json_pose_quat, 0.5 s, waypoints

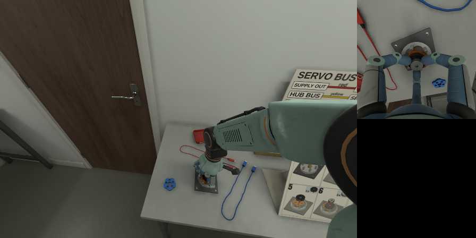R 361 134 47, 0 0 -100, -63 78 0, 25, tips 0 -21 132, 19 9 132, -17 11 132. Base. Camera 61 221 625, 74 10 -66, 13 -99 0
{"arm": {"position": [0.361, 0.134, 0.047], "rotation": [0.002, 0.335, -0.942, 0.000], "gripper": 0.025, "thumb": [0.000, -0.021, 0.132], "index": [0.019, 0.009, 0.132], "middle": [-0.017, 0.011, 0.132]}, "base": [0.000, 0.000, 0.000]}

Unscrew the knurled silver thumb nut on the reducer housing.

{"arm": {"position": [0.361, 0.134, 0.046], "rotation": [0.001, -0.226, -0.974, 0.000], "gripper": 0.027, "index": [0.019, 0.010, 0.132], "middle": [-0.018, 0.011, 0.132]}}
